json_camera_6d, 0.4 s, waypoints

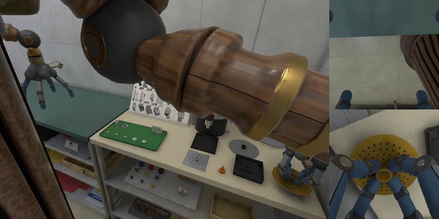R 477 245 604, -2 88 48, -3 -48 88, 22, tips 0 -21 178, 21 -1 178, 1 20 178, -20 0 178. L -618 -68 872, -2 88 47, 94 -14 31, 195, tips 0 110 179, 110 0 179, 0 -110 179, -110 0 179. Base. Camera 548, 2 -89 -46
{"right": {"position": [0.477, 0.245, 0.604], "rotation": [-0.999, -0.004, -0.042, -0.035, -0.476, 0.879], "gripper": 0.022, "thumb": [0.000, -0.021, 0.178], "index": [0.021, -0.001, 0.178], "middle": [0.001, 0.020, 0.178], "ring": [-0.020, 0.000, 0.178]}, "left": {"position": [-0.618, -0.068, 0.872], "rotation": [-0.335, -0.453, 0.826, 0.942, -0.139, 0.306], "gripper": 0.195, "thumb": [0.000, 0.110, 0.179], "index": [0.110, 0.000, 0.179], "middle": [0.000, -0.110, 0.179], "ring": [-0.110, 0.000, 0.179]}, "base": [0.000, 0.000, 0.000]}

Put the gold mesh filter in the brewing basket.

{"right": {"position": [0.441, 0.105, 0.612], "rotation": [-0.997, -0.037, -0.061, -0.029, -0.573, 0.819], "gripper": 0.007, "thumb": [0.000, -0.010, 0.172], "index": [0.002, 0.000, 0.167], "middle": [-0.001, 0.001, 0.167], "ring": [-0.001, 0.000, 0.167]}, "left": {"position": [-0.619, -0.068, 0.872], "rotation": [-0.335, -0.452, 0.827, 0.942, -0.140, 0.305], "gripper": 0.195, "thumb": [0.000, 0.110, 0.179], "index": [0.110, 0.000, 0.179], "middle": [0.000, -0.110, 0.179], "ring": [-0.110, 0.000, 0.179]}, "base": [0.000, 0.000, 0.000]}
